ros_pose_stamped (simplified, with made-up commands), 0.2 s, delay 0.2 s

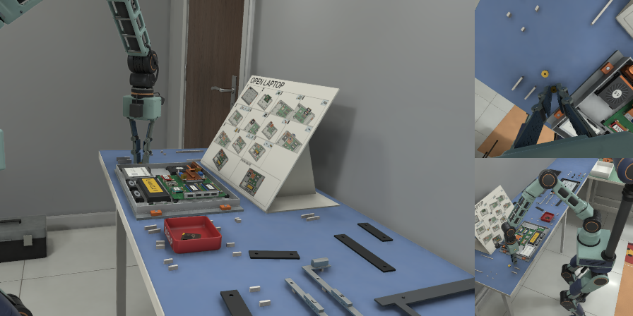R 508 111 18, 0 0 -100, 61 -79 0, 14. Base. Camera -89 -987 329, 65 73 -23, 76 -65 7
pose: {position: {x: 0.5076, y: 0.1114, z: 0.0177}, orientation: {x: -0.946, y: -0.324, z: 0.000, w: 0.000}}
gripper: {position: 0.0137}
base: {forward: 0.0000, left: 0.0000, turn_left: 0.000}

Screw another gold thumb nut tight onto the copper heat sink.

pose: {position: {x: 0.5095, y: 0.1016, z: 0.0476}, orientation: {x: -0.912, y: -0.410, z: -0.003, w: -0.003}}
gripper: {position: 0.0003}
base: {forward: -0.0001, left: -0.0001, turn_left: 0.000}
